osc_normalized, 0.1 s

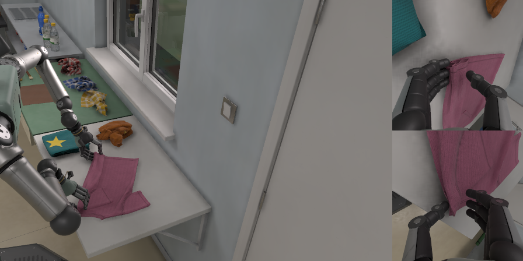R 335 -69 795, 51 -14 -85, 82 -21 53, 33, tips 0 -26 145, 23 25 147, 0 24 146, -23 24 146. L 431 287 794, 51 -14 -85, 82 -21 53, 33, tips 0 26 145, 23 -24 146, 0 -24 146, -23 -25 146. Base. Camera 321 -1327 2049, 31 77 -55, 95 -29 12

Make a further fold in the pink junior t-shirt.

[-0.024, 0.011, 0.008, 0.014, 0.001, 0.000, 0.48, 0.000, 0.000, 0.000, 0.000, 0.000, 0.000, 0.000, 0.000, 0.000, 0.000, 0.000, 0.000, -0.019, 0.005, 0.006, 0.012, 0.003, 0.000, 0.49, 0.000, 0.000, 0.000, 0.000, 0.000, 0.000, 0.000, 0.000, 0.000, 0.000, 0.000, 0.000, 0.000, 0.000, 0.000]
